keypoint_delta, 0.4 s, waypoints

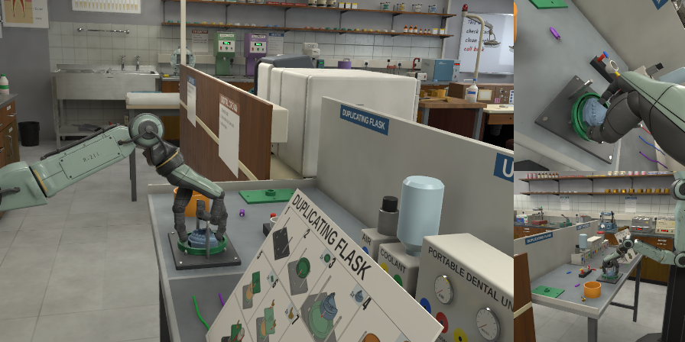R -109 425 1054, 2 99 -14, 97 2 24, 39, tips 19 17 149, 20 95 150, 8 54 76, -14 51 68. Base. Camera 465, 1 25 97, 100 -3 0

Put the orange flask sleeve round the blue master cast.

R500469500493500498507501502t500495500i500505500m500499507r500499506 B500500500
